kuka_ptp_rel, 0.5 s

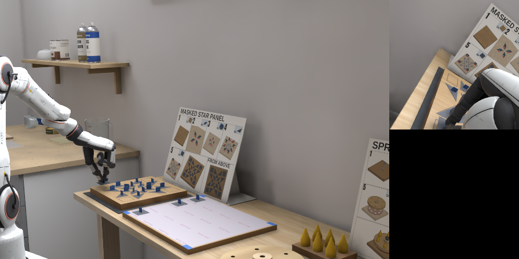R joints -27 2 118 -65 51 74, 595 144 65, 10 -4 -99, 89 -44 11, 0, tips 22 57 176, 24 74 179, 9 63 89, -14 60 80, -31 59 72. Torso joints 411. Base. Camera -714 -1311 563, 78 61 -17, 61 -79 -3

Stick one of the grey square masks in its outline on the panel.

PTP_REL {A1 0.00, A2 1.56, A3 0.89, A4 -1.74, A5 -1.41, A6 3.80}
GRIP(0.1)
